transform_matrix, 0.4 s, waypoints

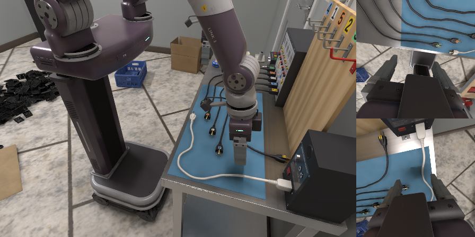R 561 -232 114, 20 1 -98, 1 -100 0, 78. L 372 181 180, 0 0 -100, 0 -100 0, 94. Base. Camera 510 -634 531, -24 72 -65, 95 32 0
right matrix: 0.979 0.015 0.203 0.561 0.014 -1.000 0.006 -0.232 0.203 -0.003 -0.979 0.114; gripper: 0.078
left matrix: 1.000 0.000 -0.001 0.372 0.000 -1.000 -0.001 0.181 -0.001 0.001 -1.000 0.180; gripper: 0.094
base: 0.000 0.000 0.000

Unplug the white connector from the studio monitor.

right matrix: 0.933 0.024 0.360 0.647 0.022 -1.000 0.008 -0.277 0.360 0.000 -0.933 0.104; gripper: 0.071
left matrix: 1.000 0.000 -0.003 0.372 0.000 -1.000 0.000 0.181 -0.003 0.000 -1.000 0.180
